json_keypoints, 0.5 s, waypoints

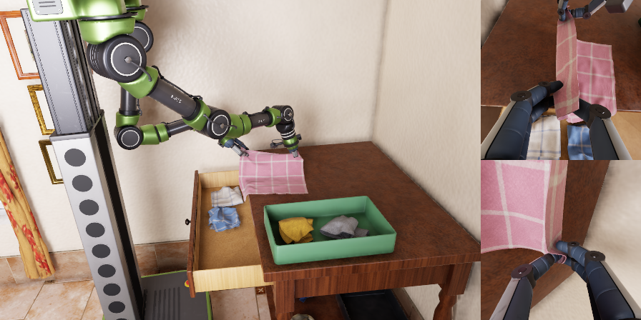R 682 193 871, 31 62 -72, -11 78 62, 0, tips 0 -5 145, 12 1 147, -12 5 147. L 474 212 870, 70 -6 -71, -11 -99 -2, 0, tips 0 -2 140, 12 -5 145, -12 -6 145. Base. Camera 256 -1214 1542, 12 89 -43, 99 -16 -5
{"right": {"points": [644.8, 118.0, 957.4, 683.4, 184.8, 864.9, 681.2, 200.3, 877.4], "thumb": [0.0, -4.6, 145.4], "index": [11.5, 1.3, 146.7], "middle": [-11.5, 5.1, 147.3]}, "left": {"points": [389.8, 218.9, 955.2, 473.2, 201.9, 870.1, 475.3, 221.8, 870.5], "thumb": [0.0, -1.5, 139.7], "index": [11.5, -5.4, 145.5], "middle": [-11.5, -6.2, 144.5]}, "base": [0.0, 0.0, 0.000]}

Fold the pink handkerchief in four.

{"right": {"points": [642.8, 101.3, 956.4, 680.6, 167.8, 863.3, 678.4, 183.4, 875.7], "thumb": [0.0, 26.2, 123.6], "index": [11.5, -24.6, 130.8], "middle": [-11.5, -21.7, 131.4]}, "left": {"points": [387.4, 208.0, 954.5, 470.3, 188.9, 869.2, 472.8, 208.8, 869.6], "thumb": [0.0, -19.0, 128.3], "index": [11.5, 14.3, 133.8], "middle": [-11.5, 12.4, 134.9]}, "base": [-0.1, 0.1, 0.000]}
